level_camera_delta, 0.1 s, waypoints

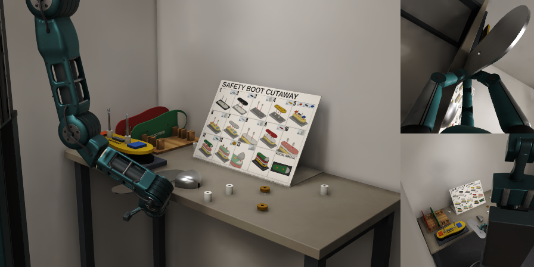R -152 593 1531, -19 1 98, 0 -100 1, 0, tips 0 -10 152, 5 3 151, -5 3 150. Base. Camera 662, 0 27 96, 100 0 0

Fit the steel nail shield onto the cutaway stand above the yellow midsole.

R500458500499500500539t500531478i467481468m532481469 B501500500
